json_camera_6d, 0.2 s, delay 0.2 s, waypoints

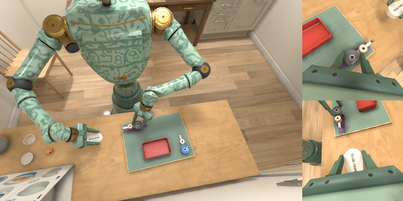R -290 198 790, 58 28 76, 21 85 -47, 54. L -77 137 850, -37 80 48, -80 -54 28, 45. Base. Camera 1727, 2 -48 -88
{"right": {"position": [-0.290, 0.198, 0.790], "rotation": [0.783, -0.440, -0.440, 0.214, 0.854, -0.474], "gripper": 0.054}, "left": {"position": [-0.077, 0.137, 0.850], "rotation": [-0.482, 0.281, -0.830, -0.796, -0.537, 0.280], "gripper": 0.045}, "base": [0.000, 0.000, 0.000]}

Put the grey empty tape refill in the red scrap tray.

{"right": {"position": [-0.290, 0.197, 0.790], "rotation": [0.784, -0.440, -0.438, 0.214, 0.854, -0.475], "gripper": 0.044}, "left": {"position": [-0.027, 0.158, 0.806], "rotation": [-0.390, 0.332, -0.859, -0.868, -0.444, 0.222], "gripper": 0.035}, "base": [0.000, 0.000, 0.001]}
